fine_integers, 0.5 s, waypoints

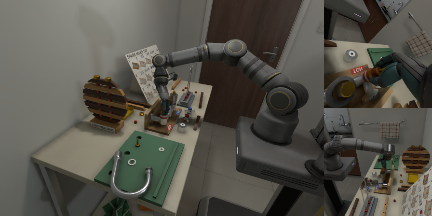R 506 34 96, 2 0 -100, -50 87 -1, 22, tips 13 22 104, 20 56 105, 5 56 105. Base. Camera 303 693 493, 27 -83 -49, -94 -34 6
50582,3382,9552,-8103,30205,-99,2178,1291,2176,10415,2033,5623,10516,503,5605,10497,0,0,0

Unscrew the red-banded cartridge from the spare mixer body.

50463,3374,9497,-10361,29657,-81,675,1383,3573,10015,1932,4819,10315,504,5105,10295,17,-9,-3
